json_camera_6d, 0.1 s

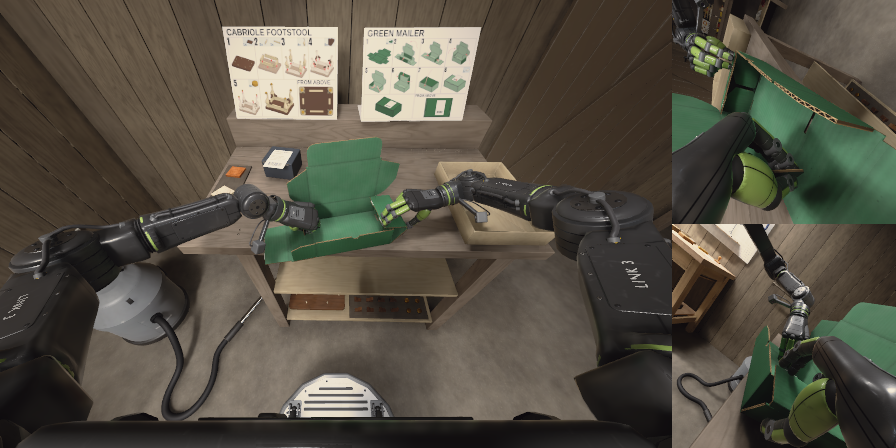R 172 1 645, -56 61 56, -81 -27 -52, 64, tips 15 10 124, 24 90 125, 7 87 125, -10 40 66, -21 39 60. L -86 17 690, 1 26 96, -100 -3 2, 0, tips 13 -33 124, 22 -43 123, 5 -46 122, -10 -44 56, -22 -42 51. Base. Head 0 49. Camera 1409, 0 -66 -75
{"right": {"position": [0.172, 0.001, 0.645], "rotation": [0.168, 0.744, -0.647, -0.811, -0.268, -0.519], "gripper": 0.064, "thumb": [0.015, 0.010, 0.124], "index": [0.024, 0.090, 0.125], "middle": [0.007, 0.087, 0.125], "ring": [-0.010, 0.040, 0.066], "little": [-0.021, 0.039, 0.060]}, "left": {"position": [-0.086, 0.017, 0.690], "rotation": [-0.031, 0.964, -0.263, -0.999, -0.027, 0.020], "gripper": 0.000, "thumb": [0.013, -0.033, 0.124], "index": [0.022, -0.043, 0.123], "middle": [0.005, -0.046, 0.122], "ring": [-0.010, -0.044, 0.056], "little": [-0.022, -0.042, 0.051]}, "base": [0.000, 0.000, 0.000], "head": [-0.002, 0.851]}

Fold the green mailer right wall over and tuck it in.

{"right": {"position": [0.171, 0.001, 0.647], "rotation": [0.166, 0.744, -0.647, -0.814, -0.267, -0.516], "gripper": 0.052, "thumb": [0.015, 0.017, 0.124], "index": [0.023, 0.085, 0.125], "middle": [0.006, 0.084, 0.125], "ring": [-0.010, 0.040, 0.064], "little": [-0.021, 0.039, 0.058]}, "left": {"position": [-0.088, 0.028, 0.698], "rotation": [-0.033, 0.958, -0.283, -0.999, -0.028, 0.022], "gripper": 0.000, "thumb": [0.021, -0.074, 0.102], "index": [0.017, -0.028, 0.114], "middle": [0.005, -0.034, 0.114], "ring": [-0.010, -0.044, 0.056], "little": [-0.021, -0.041, 0.051]}, "base": [0.000, 0.000, 0.000], "head": [0.000, 0.848]}
